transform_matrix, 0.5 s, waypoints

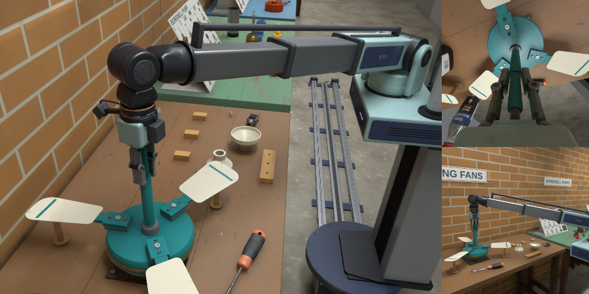R 683 688 1111, 0 1 -100, -30 -95 0, 23. Base. Camera 449 1321 1601, 11 -83 -54, -99 -14 2
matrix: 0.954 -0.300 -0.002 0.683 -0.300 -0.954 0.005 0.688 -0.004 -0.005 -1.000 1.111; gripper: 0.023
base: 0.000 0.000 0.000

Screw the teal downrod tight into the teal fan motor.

matrix: 0.054 -0.999 -0.004 0.682 -0.999 -0.054 0.004 0.686 -0.004 0.004 -1.000 1.111; gripper: 0.000
